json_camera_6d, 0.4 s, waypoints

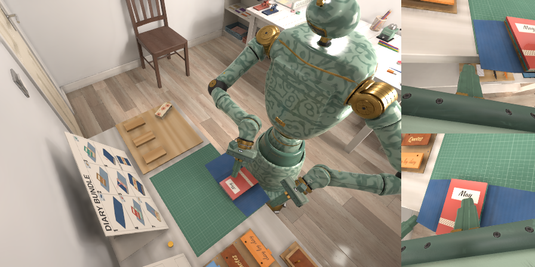R 140 168 903, -26 95 20, -85 -32 41, 0. L 298 287 891, -76 60 26, -38 -73 57, 0. Base. Camera 870, 0 -62 -79
{"right": {"position": [0.140, 0.168, 0.903], "rotation": [-0.451, 0.063, -0.890, -0.854, -0.319, 0.411], "gripper": 0.000}, "left": {"position": [0.298, 0.287, 0.891], "rotation": [-0.533, -0.336, -0.776, -0.377, -0.727, 0.574], "gripper": 0.000}, "base": [0.000, 0.000, 0.000]}

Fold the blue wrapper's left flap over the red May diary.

{"right": {"position": [0.128, 0.170, 0.914], "rotation": [-0.380, 0.098, -0.920, -0.915, -0.185, 0.358], "gripper": 0.000}, "left": {"position": [0.274, 0.272, 0.918], "rotation": [-0.531, -0.335, -0.778, -0.377, -0.729, 0.572], "gripper": 0.000}, "base": [0.000, 0.000, 0.000]}
